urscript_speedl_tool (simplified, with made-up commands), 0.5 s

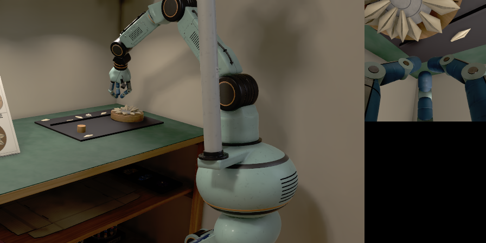R -249 412 1946, -7 90 43, -97 -15 17, 10, tips 0 -14 145, 10 6 144, -11 6 144. Base. Camera 518, 2 25 97, 100 -9 0

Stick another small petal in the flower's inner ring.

speedl(in_tool([0.007, 0.073, 0.028, 0.07, 0.16, -1.69]), a=5)
rq_move(223)
set_thumb([0.000, 0.000, 0.000])
set_index([0.000, 0.000, 0.000])
set_middle([0.000, 0.000, 0.000])
set_base([0.000, 0.000, 0.000])
